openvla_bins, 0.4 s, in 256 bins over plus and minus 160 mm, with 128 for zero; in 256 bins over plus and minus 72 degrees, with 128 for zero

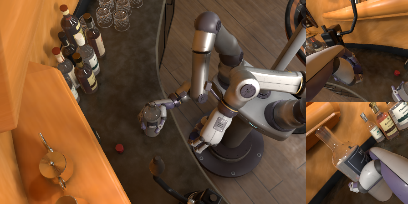R -21 104 1227, -34 91 -23, -94 -31 16, 40, tips 16 13 136, 24 71 137, 5 68 137, -14 77 133. L 138 118 1003, -37 33 87, 29 -85 45, 24, tips 16 -30 137, 24 -70 138, 6 -71 138, -11 -28 70. Camera 2199, -2 -43 -90

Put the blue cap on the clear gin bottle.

174 154 115 127 116 102 61 128 128 128 128 128 128 128 128 128 128 128 128 128 128 128 128 128 128 22 128 128 128 128 128 128 128 128 128 128 128 128
